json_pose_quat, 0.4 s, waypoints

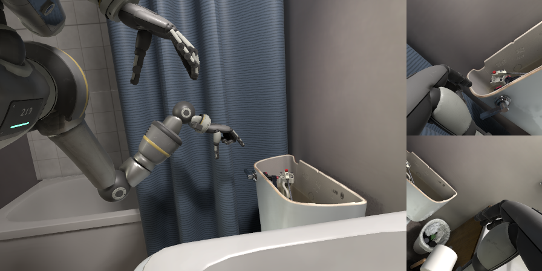R 525 28 1037, 0 0 -100, 100 0 0, 81, tips 13 -10 103, 18 89 104, 3 90 105, -11 90 102, -24 88 86. L 696 412 791, 26 0 -96, -94 -21 -26, 61, tips 13 10 103, 13 -89 104, 5 -37 63, -8 -33 55, -18 -32 50. Camera 545 -427 1017, 8 98 -19, 99 -10 -10
{"right": {"position": [0.525, 0.028, 1.037], "rotation": [0.000, -0.707, -0.707, 0.000], "gripper": 0.081, "thumb": [0.013, -0.010, 0.103], "index": [0.018, 0.089, 0.104], "middle": [0.003, 0.090, 0.105], "ring": [-0.011, 0.090, 0.102], "little": [-0.024, 0.088, 0.086]}, "left": {"position": [0.696, 0.412, 0.791], "rotation": [0.085, -0.770, 0.624, -0.103], "gripper": 0.061, "thumb": [0.013, 0.010, 0.103], "index": [0.013, -0.089, 0.104], "middle": [0.005, -0.037, 0.063], "ring": [-0.008, -0.033, 0.055], "little": [-0.018, -0.032, 0.050]}}

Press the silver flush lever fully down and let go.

{"done": true}
